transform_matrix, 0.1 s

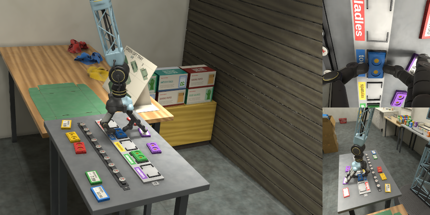R 695 -236 23, 5 -2 -100, 96 -26 6, 32, tips 0 -30 158, 30 112 168, 0 25 160, -30 112 168. Camera -317 -1491 846, 65 65 -39, 73 -68 10
matrix: 0.259 0.964 0.054 0.695 0.966 -0.258 -0.020 -0.236 -0.005 0.057 -0.998 0.023; gripper: 0.032; thumb: 0.000 -0.030 0.158; index: 0.030 0.112 0.168; middle: 0.000 0.025 0.160; ring: -0.030 0.112 0.168

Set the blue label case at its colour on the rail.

matrix: 0.259 0.964 0.054 0.694 0.966 -0.258 -0.019 -0.236 -0.004 0.057 -0.998 0.031; gripper: 0.038; thumb: 0.000 -0.033 0.158; index: 0.030 0.116 0.165; middle: 0.000 0.030 0.160; ring: -0.030 0.116 0.165
